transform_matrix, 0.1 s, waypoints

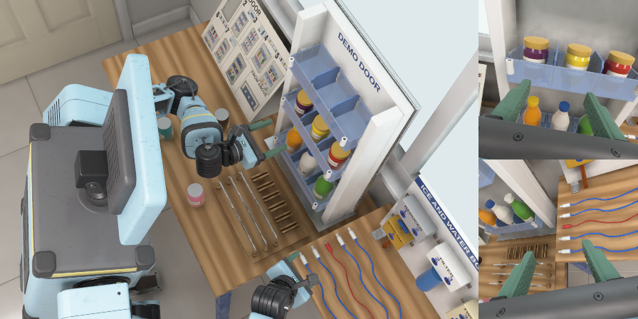R 532 -176 307, 58 47 -66, 47 -86 -21, 65. L 527 185 365, 94 31 -18, 30 -95 -7, 75. Base. Camera 253 -499 1712, 11 42 -90, 98 -18 4
right matrix: 0.667 0.466 0.581 0.532 0.189 -0.861 0.473 -0.176 0.720 -0.206 -0.662 0.307; gripper: 0.065
left matrix: 0.187 0.298 0.936 0.527 -0.009 -0.952 0.305 0.185 0.982 -0.065 -0.175 0.365; gripper: 0.075
base: 0.000 0.000 0.000

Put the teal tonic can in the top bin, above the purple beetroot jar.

right matrix: 0.664 0.466 0.584 0.533 0.194 -0.863 0.467 -0.175 0.722 -0.197 -0.664 0.307
left matrix: 0.118 0.319 0.940 0.474 -0.073 -0.942 0.328 0.210 0.990 -0.107 -0.088 0.311
base: 0.000 0.000 -0.001
